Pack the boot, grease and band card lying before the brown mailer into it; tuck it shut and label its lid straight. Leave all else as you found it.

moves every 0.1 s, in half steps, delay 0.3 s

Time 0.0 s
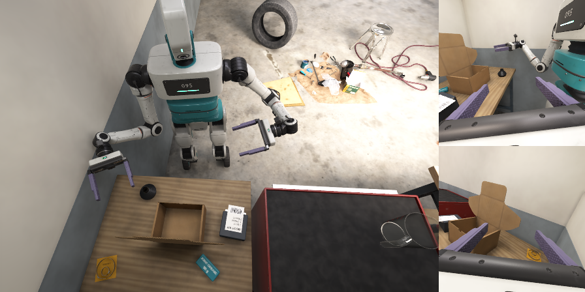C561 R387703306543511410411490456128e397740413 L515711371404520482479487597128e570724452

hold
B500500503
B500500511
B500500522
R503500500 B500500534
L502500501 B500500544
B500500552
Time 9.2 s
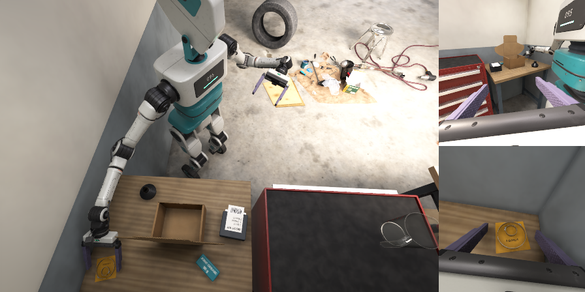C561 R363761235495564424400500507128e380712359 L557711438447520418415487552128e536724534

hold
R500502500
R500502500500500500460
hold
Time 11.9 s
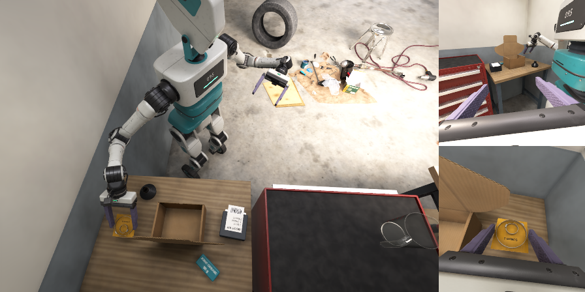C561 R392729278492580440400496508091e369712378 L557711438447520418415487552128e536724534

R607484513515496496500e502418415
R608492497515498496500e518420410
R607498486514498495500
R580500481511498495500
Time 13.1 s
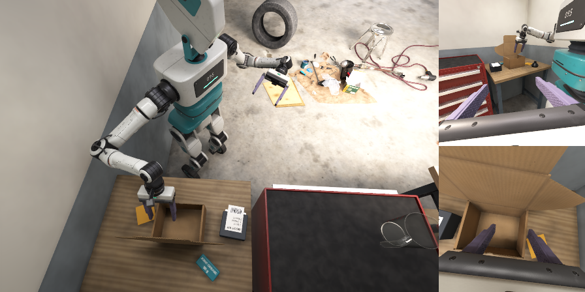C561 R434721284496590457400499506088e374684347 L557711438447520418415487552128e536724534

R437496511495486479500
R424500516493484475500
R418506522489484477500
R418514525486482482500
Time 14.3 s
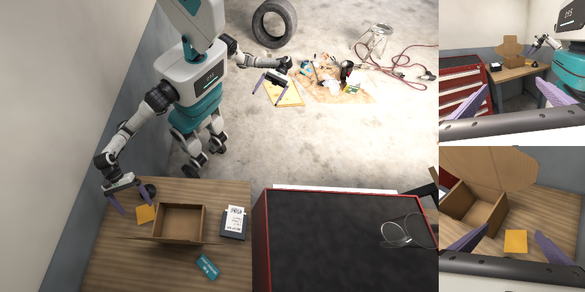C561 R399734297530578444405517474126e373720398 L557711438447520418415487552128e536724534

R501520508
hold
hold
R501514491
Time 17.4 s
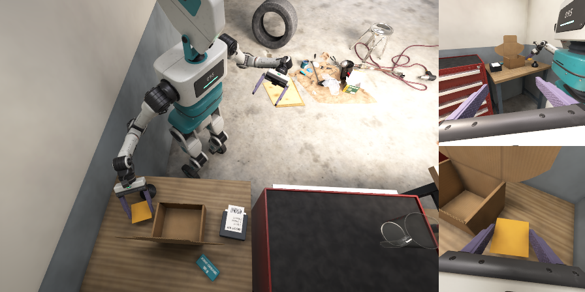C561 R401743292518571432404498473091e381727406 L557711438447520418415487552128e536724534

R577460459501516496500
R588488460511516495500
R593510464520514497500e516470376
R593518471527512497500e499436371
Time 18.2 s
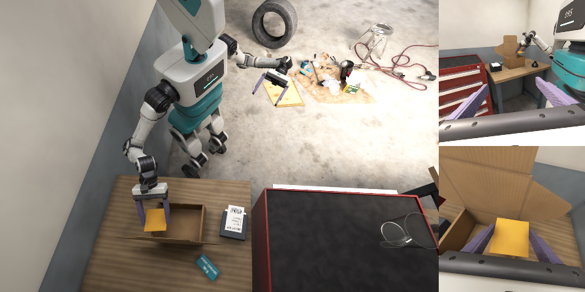C561 R429723278503573431400501497091e384720365 L557711438447520418415487552128e536724534

R543500499523506499500e517412443
R524500500512502497500e506452475
hold
R503502502502498497500
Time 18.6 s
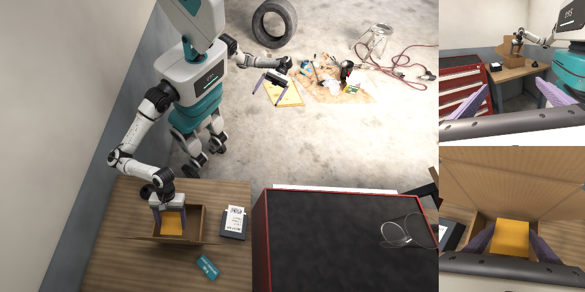C561 R445726276496587451400499506091e386695341 L557711438447520418415487552128e536724534

hold
hold
hold
hold
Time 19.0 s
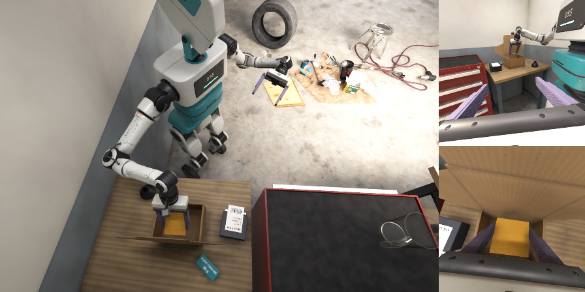C561 R448726276497590456400500507091e386689338 L557711438447520418415487552128e536724534

R501518498
R501540496
R499560494
R499572492
R499578492
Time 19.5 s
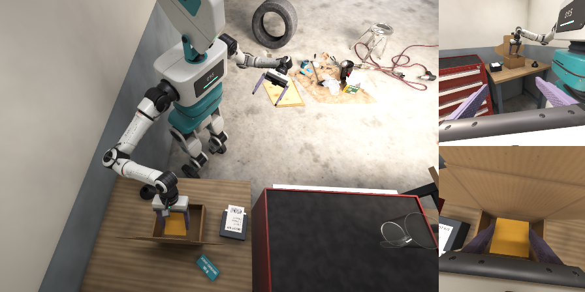C561 R448727276497590456400500507091e386690338 L557711438447520418415487552128e536724534

R499578492
R500576493
R500572493
R499558494
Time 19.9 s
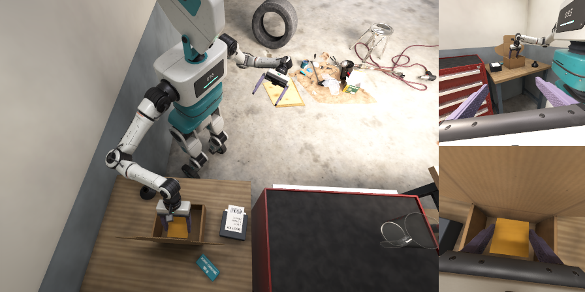C561 R448743274497590457400500507091e386695341 L557711438447520418415487552128e536724534

R500542497
R500528500
R500518503500500500512
hold
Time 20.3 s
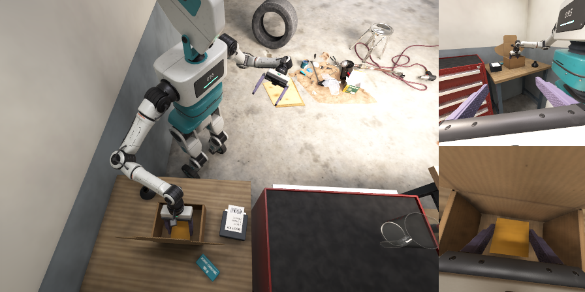C561 R447758273497590456400500507091e387701344 L557711438447520418415487552128e536724534

hold
hold
hold
hold
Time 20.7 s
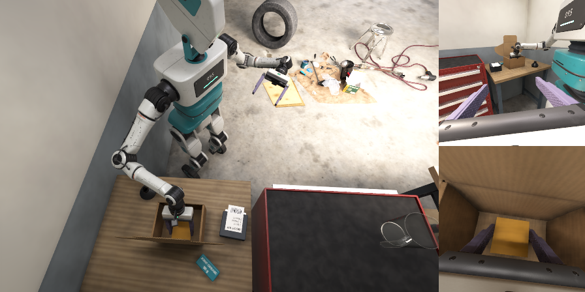C561 R448762273497590456400500507100e387703345 L557711438447520418415487552128e536724534

R500500500
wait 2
R500482503 L506500512507494497500
R501462506 L516500526514488495500
R500434507 L521500540519482491500
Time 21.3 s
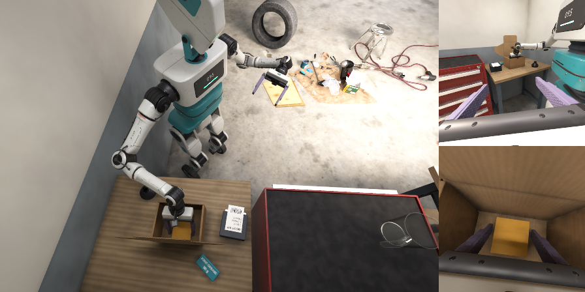C561 R447762273497590456400500507103e387703345 L557711438447520418415487552128e536724534

R500412510 L525500548523478489500
R501398513e497466483 L526500549525476489500
R507398515500498500500 L528500547526476492500
R524416525498488496500 L530498547526478492500
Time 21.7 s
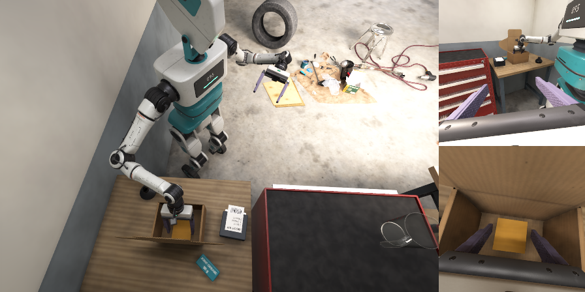C561 R448754274497590456400500507103e386699343 L560711443455530416411487543128e534721539

R545434537493478493500 L532496545527480490500
R562450550491472491500 L531496542527480490500
R577460558490468493500 L533496539527480490500
R581464561490466493500 L535494537530482489500
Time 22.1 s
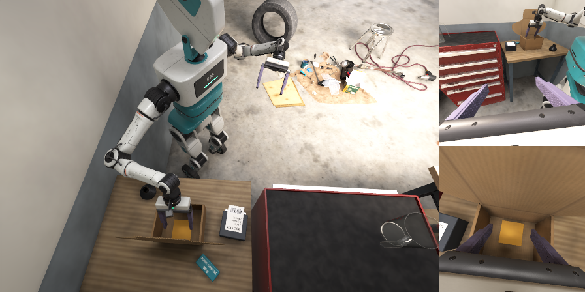C561 R450733278500589455400502503103e385693341 L566711454474549417404487523128e530715547

R582466564490466493500 L533494536530482489500
R584470565490466493500e526502484 L534494535530482489500
R584472568491466496500e536512481 L534494532527482490500
R584474568491466496500e546520481 L524496522519488494500
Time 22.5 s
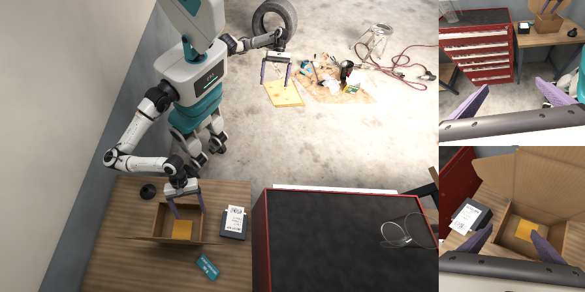C561 R466723290516585450402506479103e386691339 L574710463490568427400492506128e533708551

R583476570490466493500 L513498512511494495500
R582478574492464494500
R582480574491464496500
R581486576491466496500
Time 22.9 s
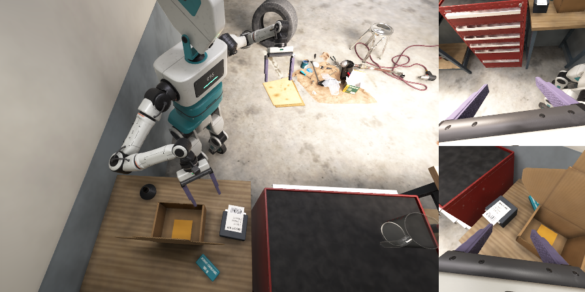C561 R484716305532580450411507454103e394693335 L580708470504581441400499493128e538700553

R580490577491466496500
R576494580490466497500
R571498579490466497500
R560504568492472497500
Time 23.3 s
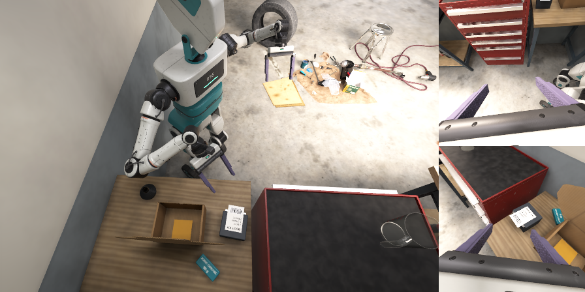C561 R502712321548575455427505432103e408699332 L581708470505582443400500491128e539699553

R543506553497478498500
R523504529498488499500
R509500509
hold
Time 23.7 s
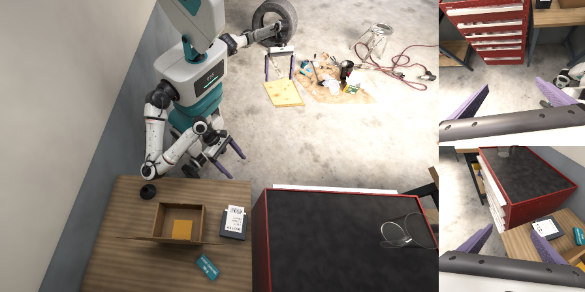C561 R517712338559571462445500416103e423705332 L581708470505582443400500492128e539699553

hold
hold
B507500502
B518500504
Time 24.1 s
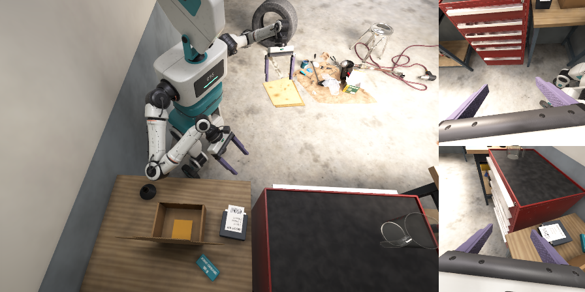C561 R520712342561571464450500414103e426706333 L581708470505582443400500492128e539699553

B531500507
L504502498502500501500 B543500510
B552501513
B558501514
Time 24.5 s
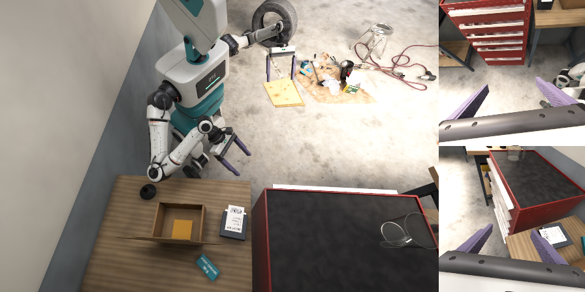C561 R525712339562570465450500413103e429706330 L585708468506582443400501491128e541700552

B561501515
B562501515
B560501514
B555500513
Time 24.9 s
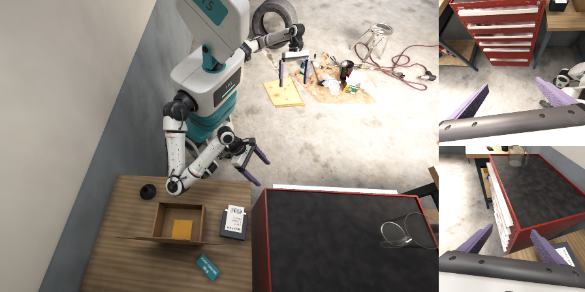C561 R548712327563571467454500411103e450706316 L603708458508582443401500487128e554699541

B548500512
B539501510
B528501507
B515500503
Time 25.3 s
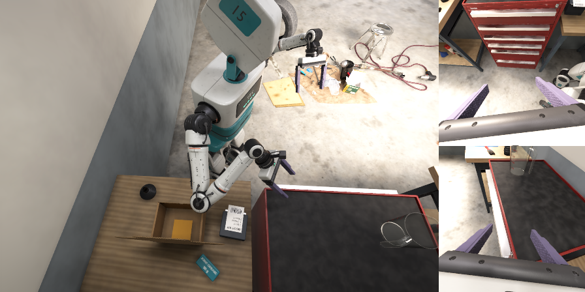C561 R574712315564571470458500409103e477706299 L623708448510582444402500482128e571699528

hold
B499500495
B499500489
B500500483
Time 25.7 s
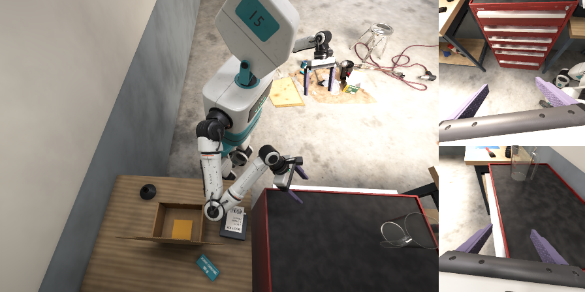C561 R585712310564571471459500409103e491706291 L631709444511582444402500481128e580699523

B501500477
R498500499 L500500497 B502500471
B502500465
B501500460
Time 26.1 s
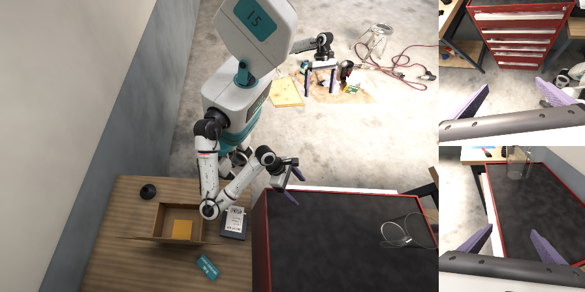C561 R580712307563571469456500410103e487706292 L631708440509582444401500485128e582699521

B501500455
R497500500 B501500450
B502500446
B502500441
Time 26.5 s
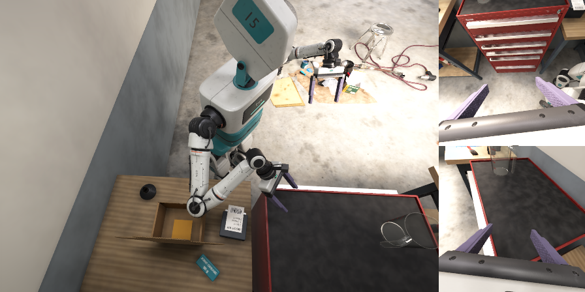C561 R567712300559571462446500416103e475706294 L634708425502582443400500496128e594699512

B502500437
B501500433
B501500429
L498500499 B502500426
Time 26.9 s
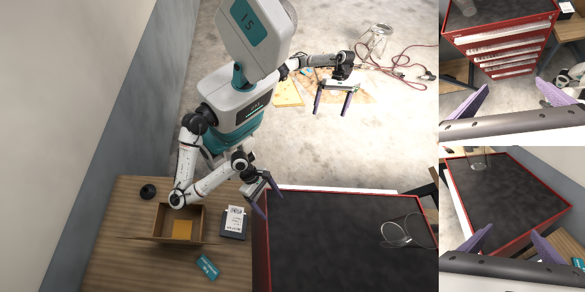C561 R547712291552571452432500427103e455706301 L635708403492582443401500513128e609699496

B502500424
B502499422
B502499420
R497500500 B502500418
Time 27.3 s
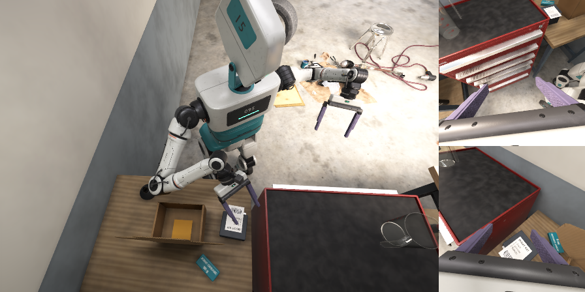C561 R519712285540571442418500443103e433706315 L629708375480582447406500535128e625699472

B502500417
R500500500 B502500416
B502500416
B502500417
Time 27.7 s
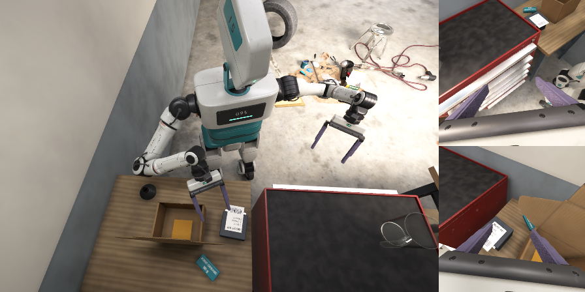C561 R487712286524571434406500466103e411706337 L616708346468582453418500557128e637699441

B502500418
B502500419
B502500420
B502500422
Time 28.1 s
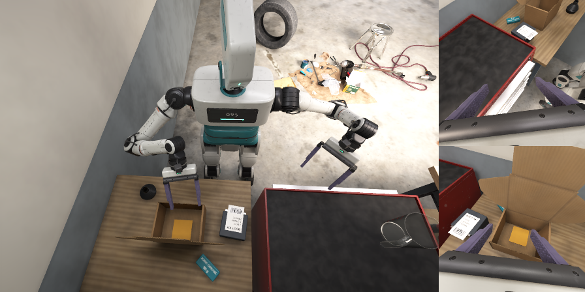C561 R452712297504571429400500494103e392706371 L593708318455582465438500578128e639699399

B502500425
B502500428
B502500430
B502500434
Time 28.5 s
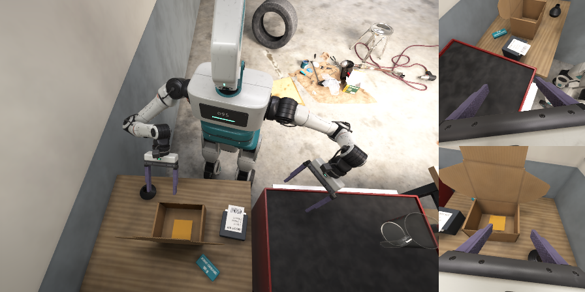C561 R427712314487571430402500518103e386706400 L568708300448582476458500591128e633699367

B502500438
B501500443
R501500498 B501500447
B501500452
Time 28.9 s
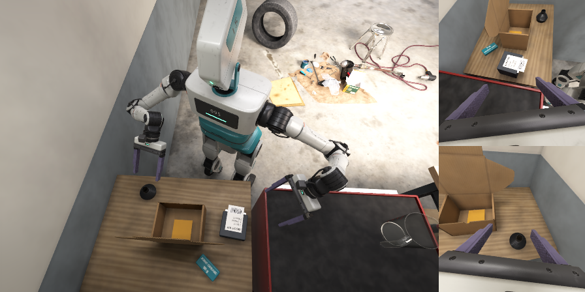C561 R410712330475571434407500536103e386706420 L547708290445582486476500597128e624699348

L501500498 B501500457
B501500462
B501500467
L502500501 B501500473
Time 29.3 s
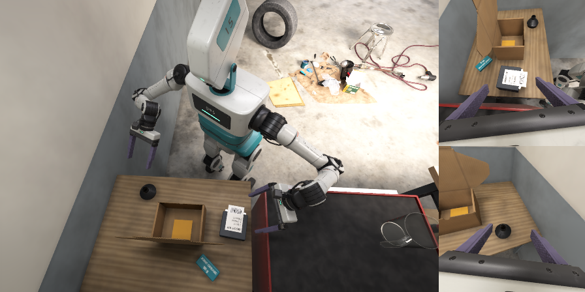C561 R398712346464571439414500550103e389706439 L527708286443582495491500600128e612699330

R501500498 B501500479
B500500486
R501500498 L503500500 B500500492
hold
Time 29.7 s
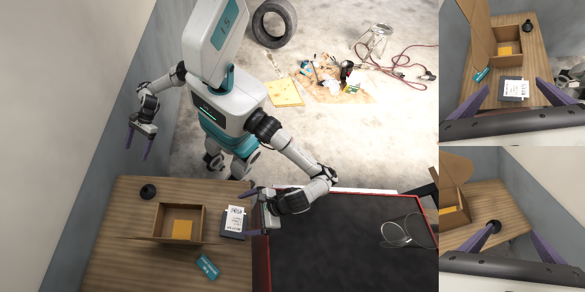C561 R393712357459571442419500558103e392706452 L515708284443582500501500600128e603699319

hold
hold
hold
R506516482499492502460 L497514480500504503460
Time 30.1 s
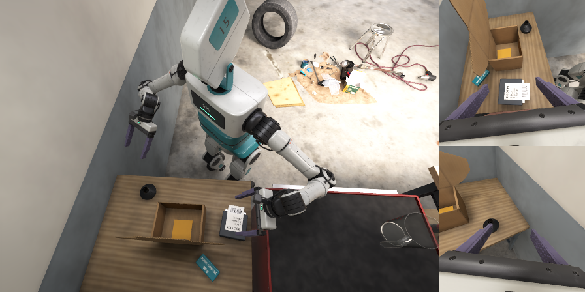C561 R392712359457571443420500560103e394706454 L513708284443582501503500600128e600699317

R511536461496484502500 L492528460502506504460
R517554443494478501500 L487542439504510505460
R522564432494472501500 L487550426504512508500
R524568426493468503500 L486554423503514510468
